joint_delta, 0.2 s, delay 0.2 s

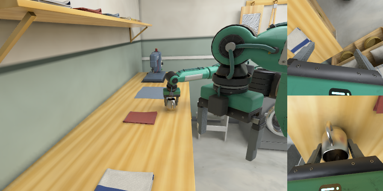R joints 97 125 -98 109 71 -94 107, 185 -756 44, -14 -22 -97, 84 -54 0, 67. L joints 114 3 -94 68 113 -97 66, 607 -81 285, 0 0 -100, 0 100 0, 110. Torso joints 602. Camera 928 113 522, -48 -81 -34, -85 53 -5

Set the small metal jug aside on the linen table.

R500500501499500500499510
